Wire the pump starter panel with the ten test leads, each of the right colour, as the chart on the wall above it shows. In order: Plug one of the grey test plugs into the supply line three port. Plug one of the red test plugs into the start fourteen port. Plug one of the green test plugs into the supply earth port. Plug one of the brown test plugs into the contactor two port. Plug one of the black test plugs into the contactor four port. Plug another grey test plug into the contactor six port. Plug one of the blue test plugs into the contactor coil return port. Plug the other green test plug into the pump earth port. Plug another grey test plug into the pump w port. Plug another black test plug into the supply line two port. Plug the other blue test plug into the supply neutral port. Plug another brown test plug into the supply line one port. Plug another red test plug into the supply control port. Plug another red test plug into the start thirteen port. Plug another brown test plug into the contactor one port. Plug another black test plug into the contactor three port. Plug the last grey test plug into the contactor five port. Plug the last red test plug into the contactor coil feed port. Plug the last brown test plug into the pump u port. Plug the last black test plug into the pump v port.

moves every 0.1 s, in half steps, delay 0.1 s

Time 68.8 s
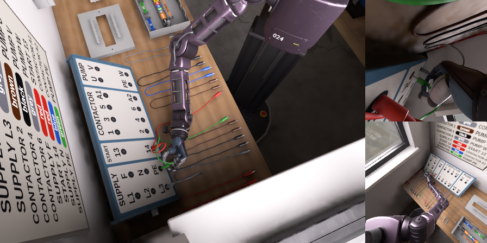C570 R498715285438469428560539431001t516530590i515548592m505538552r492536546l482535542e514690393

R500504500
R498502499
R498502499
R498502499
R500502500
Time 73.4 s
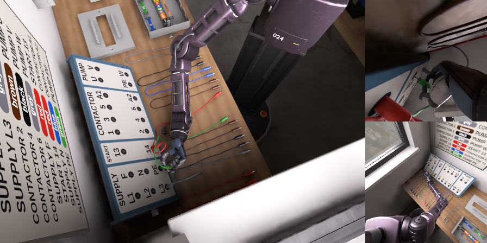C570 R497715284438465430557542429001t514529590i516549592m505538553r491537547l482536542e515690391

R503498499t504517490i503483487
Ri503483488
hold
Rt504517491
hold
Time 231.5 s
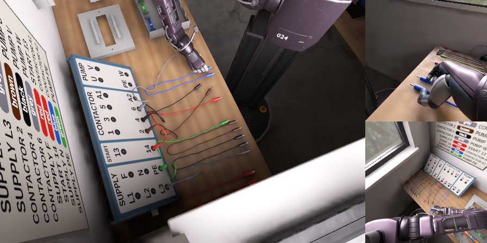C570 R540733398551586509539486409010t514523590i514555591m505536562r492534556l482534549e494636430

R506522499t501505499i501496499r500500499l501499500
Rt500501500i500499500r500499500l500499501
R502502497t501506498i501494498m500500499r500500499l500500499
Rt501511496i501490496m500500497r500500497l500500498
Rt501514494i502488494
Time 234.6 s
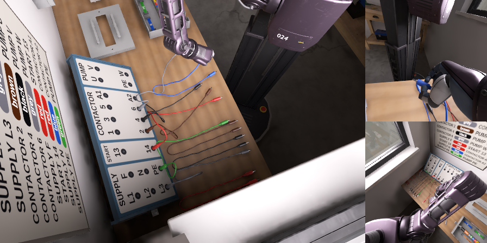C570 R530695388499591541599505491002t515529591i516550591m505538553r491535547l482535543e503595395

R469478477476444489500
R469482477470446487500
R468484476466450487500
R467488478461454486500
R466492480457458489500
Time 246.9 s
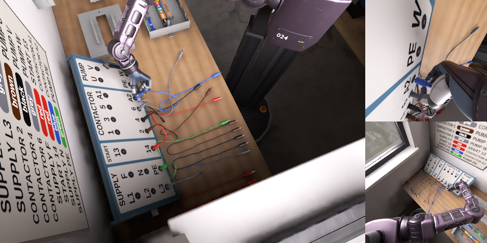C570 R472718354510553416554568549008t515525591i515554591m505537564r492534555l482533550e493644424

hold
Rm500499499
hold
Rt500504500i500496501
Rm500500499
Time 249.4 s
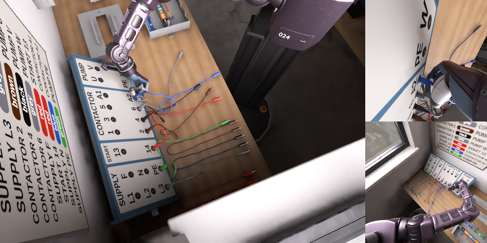C570 R470719353507555417554568549000t511534587i515552592m505539552r492535548l482535543e493648421

hold
hold
hold
Rt507521486i507473479r500501499
Rt505514492i505479486m500499503r500500501l500500501
Rt503500501i501493496m500497505r500499503l501499505
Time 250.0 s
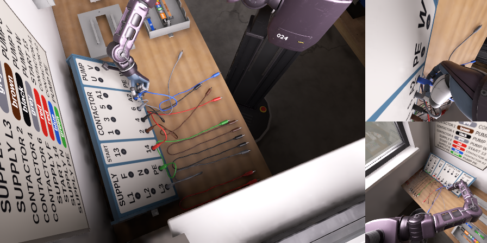C570 R470719353507554416554568549000t512533587i515551592m505538552r492536547l482535543e492646423

R502498501t502491504i499504499m500499506r500498507l501498506
Rt502491503i499506499m500500505
Rt502491502m500500504r499499505l500499503
Rt501496500m500500504r499500504
Rt500499500m500500505r500500504
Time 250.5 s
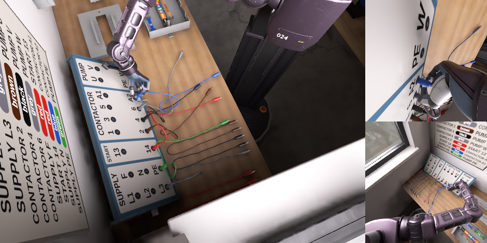C570 R470719354507554416554568549010t514523591i514556591m505536559r492533554l482533549e493646423

Rt500501499i500499500m500501505r500501503
R505500496t500501500m500501505
hold
R508500496m499501504
R507498497
R509492504m499502503r500500499
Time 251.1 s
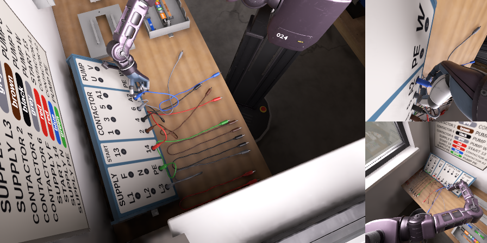C570 R470719354507554416554568549010t515523591i514555591m505536563r492534557l482532550e493645424

R517484511
R540466519500500500500
R564456523m500500499r500500499
R591464515499504494500
R606482498498510489500m501500498
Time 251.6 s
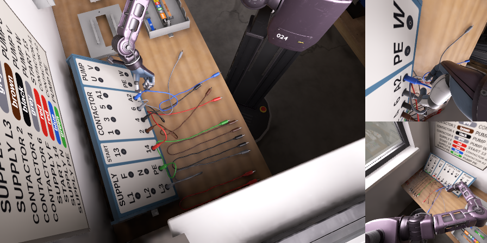C570 R477713357507554416554568549011t515523591i514556592m505537565r492534556l482532550e493635428

R609502483495520475500m500500498
R601512474494530462500m500499499
R593520468495534453500
R584520467498532448500
R578518465502530446500
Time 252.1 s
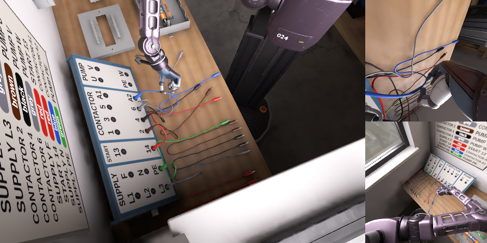C570 R502713353503550414577555534010t515523591i514555592m505537563r492534556l482532550e494632430

R573514466506528447500
R568512466514526447500
R563510467518522447500
R557508468524522449500
R556506470530522451500
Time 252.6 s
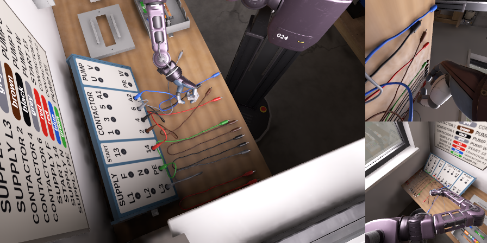C570 R520717345506555417598511515010t515523591i514555592m505536563r492534556l482532550e493644426

R550502471537520455500
R546500473540520457500
R541500474544520459500
R537498477546522463500
R534496477548522467500
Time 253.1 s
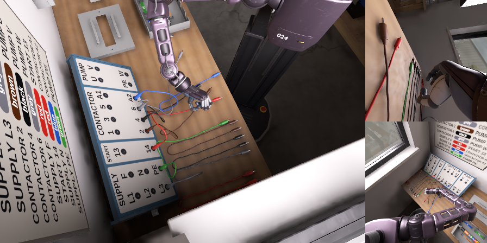C570 R533719339519576438594469490010t515523591i514555592m505536563r492534556l482532550e493654419

R533496479551522469500
R530496479552524472500
R528496480553526475500
R527494482551526477500
R524496482553528478500
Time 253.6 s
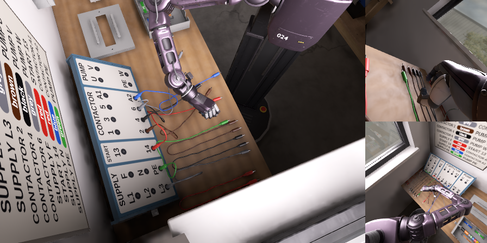C570 R540718335529590467581459459010t515523591i514555592m505536563r492534556l482532550e493656412

R523496484552530479500
R520498484553530482500
R519500489553532482500e497484465
R517504489552532484500e498480460
R515514491547530488500e501490462
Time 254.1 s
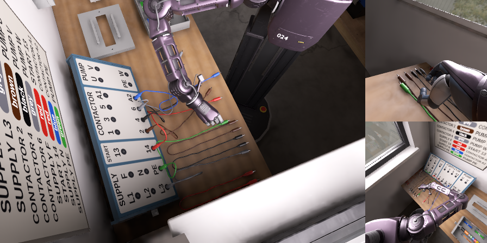C570 R545718332541591499560473425010t515523591i514555592m505536563r492534556l482532550e493654403

R513520492540526490500
R508516496523516494500
R504506498
hold
hold
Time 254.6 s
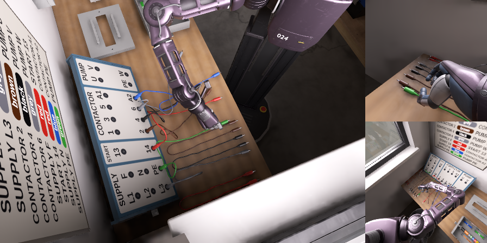C570 R548721331549586516544491411010t515523591i514555592m505536563r492534556l482532550e493653397

hold
R506502502
R524524511500502500500
R541546518498504499500
R544558520
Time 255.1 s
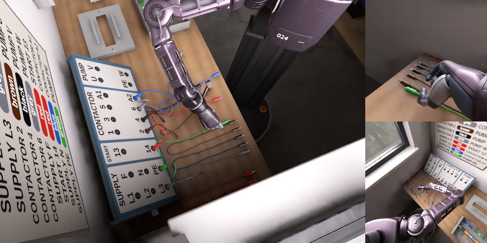C570 R551726333549586515543490410010t515523591i514555592m505536563r492534556l482532550e494655396

R538556515
R523546508
R514536504
R505520503t500504498i501496498m500500499r500500499l500500499
R502510504t500503500i500497500l500501500
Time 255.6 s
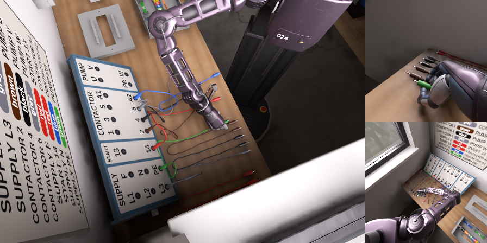C570 R557736335550586514543490410010t515523591i514555591m505536563r492534556l482532550e496662394

Rt500508497i501493497m500500499r500500499l500500499
R501502503t502515493i503486493m500500498r500500497l500500498
Rt502517491i503484491m500500497l501500498
Rt503520488i502482488l501501498
Rt503520487i500481488m500500497r500500498l501501498
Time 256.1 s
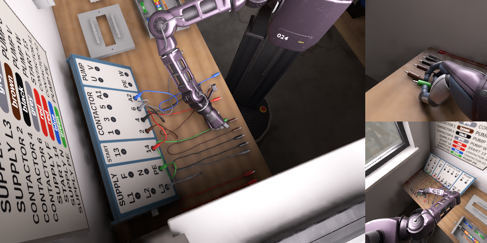C570 R557737336549586514543490410001t514530589i519550590m505536560r492534553l482533548e496663394

Rt504522485i502479485m500500497r500500498
Rt504523483i504478484r500500498l500500498
Rt504524482i505477483m500500497r500500498l500500498
hold
Ri505476482m500500498r500500498l500500498
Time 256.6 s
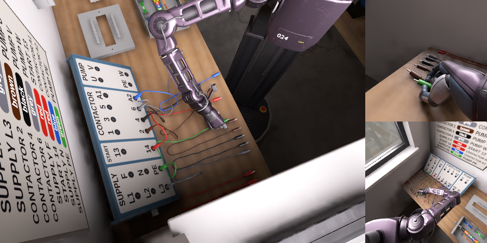C570 R556737336549586514543490410001t515530591i515550591m505536555r492534550l482534545e496663394

Rt504525481m500501498r500501498l500501499
hold
hold
hold
Rr500501499l500501499
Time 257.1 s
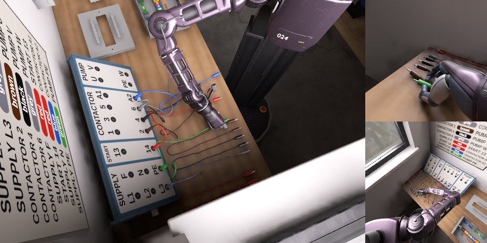C570 R556737336549586514543490410001t515530591i515550592m505537553r492535548l482535543e496663394

hold
hold
hold
hold
hold
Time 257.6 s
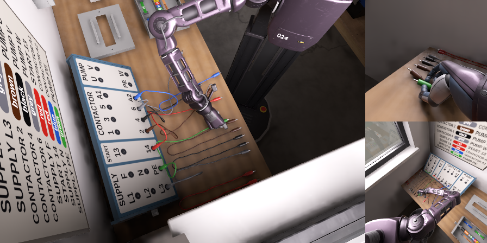C570 R556737336549586514543490410001t515530591i515550592m505537553r492535547l482536543e496663394

hold
hold
hold
hold
hold
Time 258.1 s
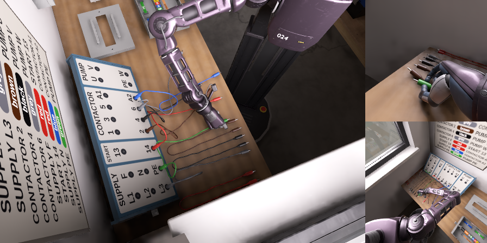C570 R556737336549586514543490410001t515530591i515550592m505537553r492535547l482536543e496663394

hold
hold
hold
hold
hold
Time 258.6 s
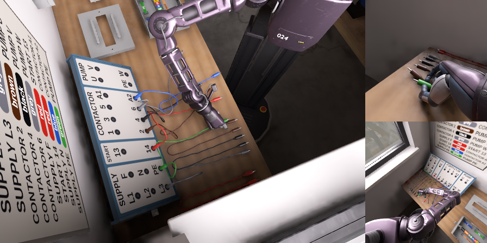C570 R556737336549586514543490410001t515530591i515550592m505537553r492535547l482536543e496663394

hold
R502470501
R500440500499498502500
R497418501493486510500
R495418504492476519500
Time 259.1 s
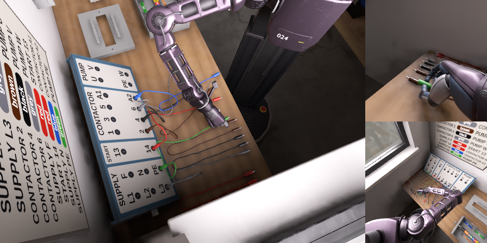C570 R556729336548586514544489411001t515530591i515550592m505537553r492535547l482536543e495658395

R498444503495480516500
R500476500
hold
hold
hold
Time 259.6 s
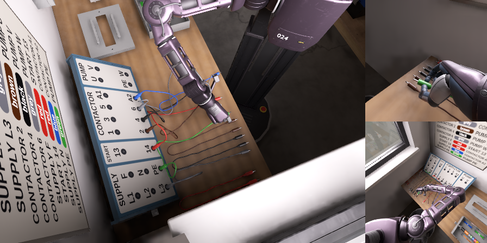C570 R555720336539591515554490417001t515530591i515550592m505537553r492535547l482536543e492648394

hold
hold
R503500502
hold
R503500502
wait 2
R499476502496482514500
R494452506490464527500
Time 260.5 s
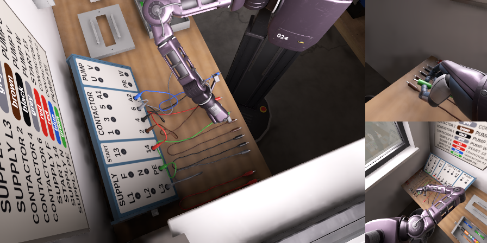C570 R555720336540591515554490417001t515530591i515550592m505537553r492535547l482536543e492648394

R490442508485452533500
R489448509487450534500
R487456508487450534500
R486460510488450533500
R485464512487448530500
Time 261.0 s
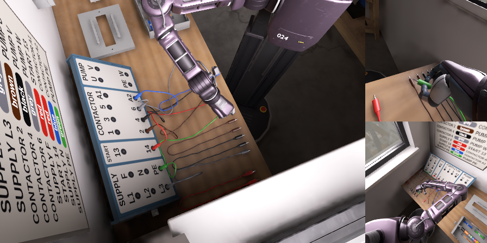C570 R551709338509599514582501443001t515530591i515550592m505537553r492535547l482536543e492640392

R486466514488448528500
R485470516488448528500i506476480r499501499
R483472515490448529500
R479474517490446527500
R478474519491446525500
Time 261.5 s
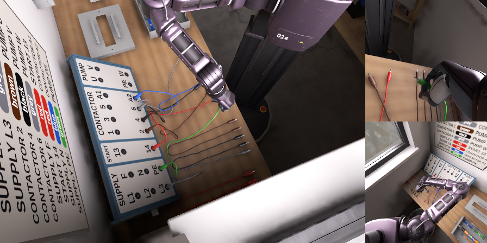C570 R545700341478597499597522487000t516531591i515550592m505537553r491536547l482536542e492633391

R476476522489446524500
R474478521490444522500
R472480525490444522500e497484522
R468482527491444521500
R464482529491444518500
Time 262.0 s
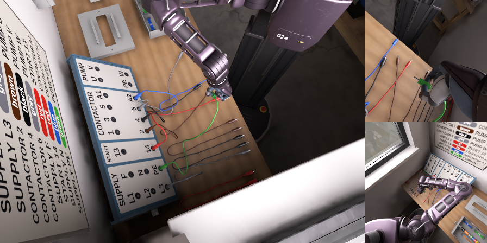C570 R537694346465591476586541529000t516531591i515550592m505537553r491536547l482536542e491630396

R459484530488442514500
R452484536486442510500
R445486540485442504500
R437490545483444501500
R428494548477448495500
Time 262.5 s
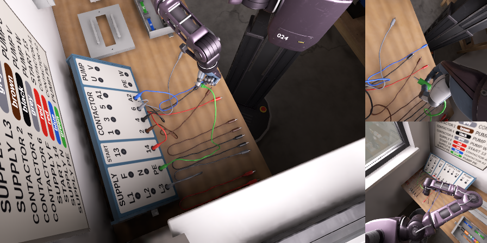C570 R527691353474584453562552558000t516531591i515550592m505537553r491536547l482536542e490633412

R420502552473454487500
R413510555467462481500e554534636
R407518554464472479500e555512613
R403526549464480479500e544490582
R402536543464486481500e526484544
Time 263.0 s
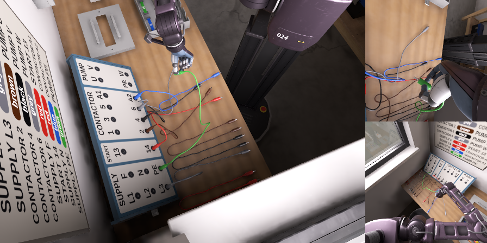C570 R505692367507568427548562562000t516531591i515550592m505537553r491536547l482536542e502640449

R399546536465492484500
R401556526472496488500
R406562515478498493500
R412566502489500498500
R421566493
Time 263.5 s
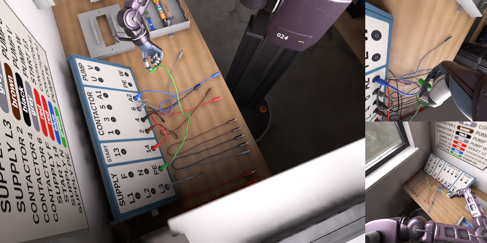C570 R483703374519547414553569549000t516531591i515550592m505537553r491536547l482536542e502640448

R437558487
R454544486
R477524492
hold
R503500499
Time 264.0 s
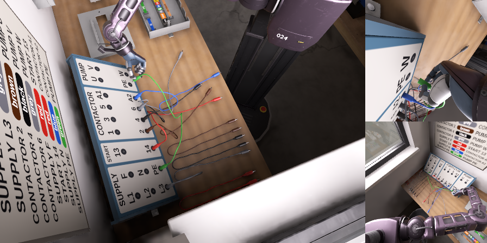C570 R468715371519546413553570548000t516531591i515550592m505537553r491536547l482536542e494641431

hold
hold
hold
hold
R501498498
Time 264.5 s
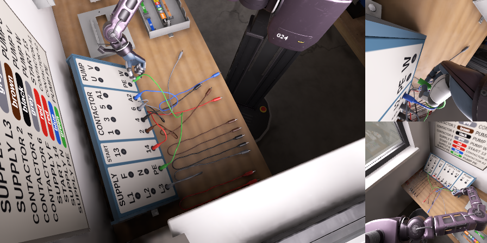C570 R468716371518546413553570548000t516531591i515550592m505537553r491536547l482536542e494641431

hold
hold
hold
hold
R501500496497498501500
R499504494495496504500
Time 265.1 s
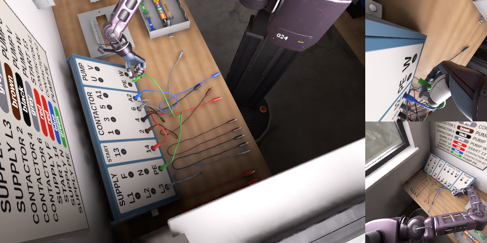C570 R468715371518546413553570548000t516531591i515550592m505537553r491536547l482536542e494641431

R498506492495496504500
R497506493496498502500
R498504496
R499502497
R501502498
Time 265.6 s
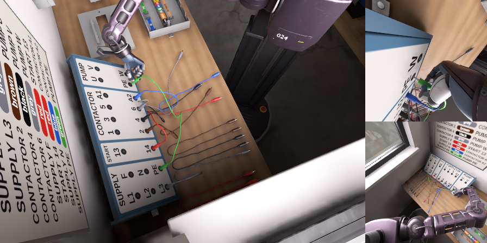C570 R467717370519544412550572547000t516531591i515550592m505537553r491536547l482536542e493641428

R498502499
R498502499
R499502497
R499502497
R498502499
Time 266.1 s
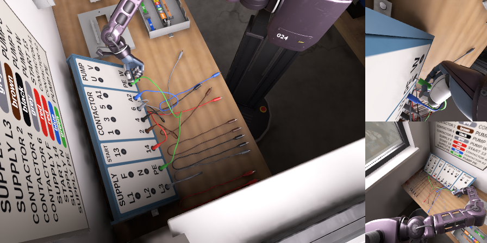C570 R466718369519544412550572547000t515531591i515550592m505537553r491536547l482536542e493641426

R498502499
R501500498
hold
hold
hold
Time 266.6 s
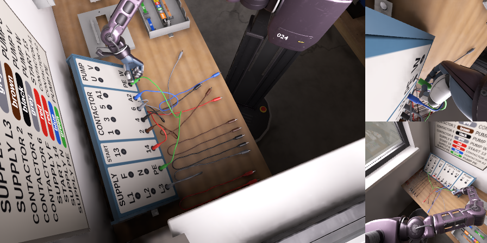C570 R466718369519544412550572547000t515531591i515550592m505537553r491536547l482536542e493641426

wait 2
R502500501
R500502500503504502500t503526479i506474477
R496504499507508504500i507474477
R496504499509512508500
R494502498509514508500i507473476
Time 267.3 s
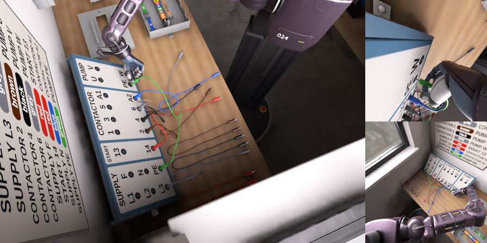C570 R465719370514547413550572548000t513532590i515550592m505537553r491536547l482536542e493641427

R491504496507510507500
R486506493506508506500
R482506491504506505500
R479508488
R477510487502504504500t508523482i507472476
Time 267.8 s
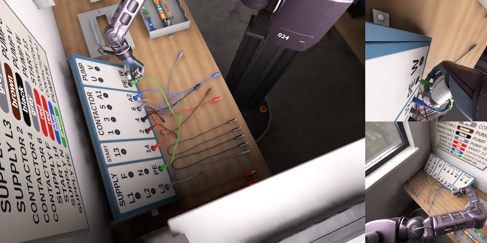C570 R464719369507551414551572547000t510534589i515552593m505537553r491536547l482536542e493641427

R476512486i508471474
R474512485502504504500t509523481i507471476
R474512485
R477510487
R484504492
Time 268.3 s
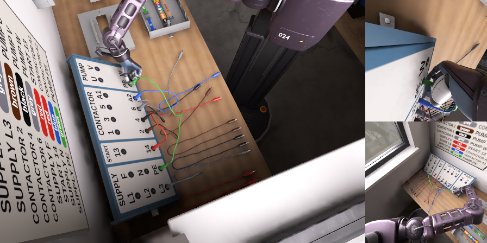C570 R461721368506553415551571548000t509535588i514554592m505537553r491536546l482536542e492641423

R498500499498498503500
R509496504497496501500
R511496505
R509496504
R508496503499500502500
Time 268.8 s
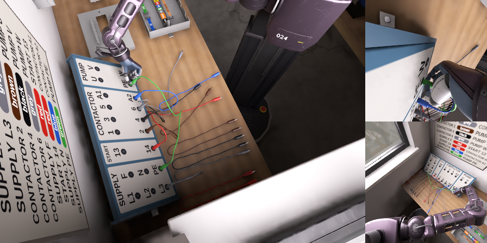C570 R462720368507552415551572548000t511535589i515553592m505537553r491536547l482536542e493641426

hold
hold
R504496501
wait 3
Rt507521483i506472480r500500501
Rt505512492i504480488m500500502r500499503l500500502
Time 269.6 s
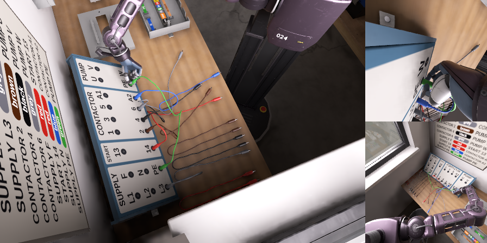C570 R462720368507551415551572548000t512534589i515553592m505537553r491536547l482536542e493641427

Rt503498499i501494496m500499506r501498507l501497504
Rt502490502i500503499m500500506r500499504l501498505
Rt501489502i499504499m500500505l500499503
Rt501490502i499504500r500500502l500500501
Rt500497500m500500503l500500501
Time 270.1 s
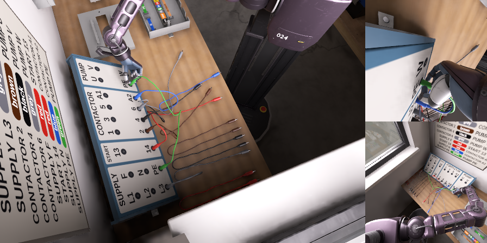C570 R462720369507551414550572547007t514526591i515555591m505537558r491535552l482533547e493641427

Ri500500501m500500504
R504500498i500499500m500500504r500500502l500500501
R506500499t500501500m500501505l500500501
R507500500m500501505l500500501
R507498497r500499501
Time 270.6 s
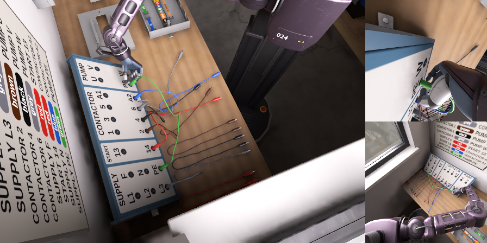C570 R462720369507551414550572547011t514523591i514556592m505536561r492534555l482533548e493641427

R507494500
R508490506l501500501
R518480517l501499501
R535462535m500500499
R553452557
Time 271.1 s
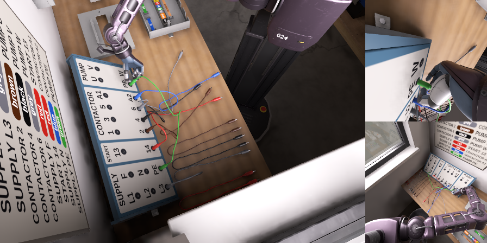C570 R464718371507551415550572548010t514523591i514556592m505537565r492533556l482533550e494641432

R567454576m500500498
R574464585502502497500m500500498
R574476587509510487500
R571484585517518478500
R567492580524526471500
